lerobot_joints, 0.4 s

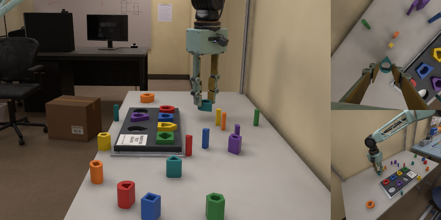R joints -18 52 63 0 64 108, 971 306 79, 2 1 -100, -100 -1 -2, 48. Torso joints 30. Base. Camera 246 -591 378, 51 81 -29, 85 -53 1
{"j1.pos": -18.0, "j2.pos": 51.7, "j3.pos": 63.5, "j4.pos": 0.2, "j5.pos": 63.6, "j6.pos": 107.6, "grip.pos": 27, "t1.pos": 30.1, "forward.pos": 0.0, "left.pos": 0.0, "turn_left.pos": 0.0}

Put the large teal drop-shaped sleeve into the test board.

{"j1.pos": -19.7, "j2.pos": 41.4, "j3.pos": 83.6, "j4.pos": 0.1, "j5.pos": 54.8, "j6.pos": 84.6, "grip.pos": 22, "t1.pos": 30.0, "forward.pos": 0.0, "left.pos": 0.0, "turn_left.pos": 0.0}
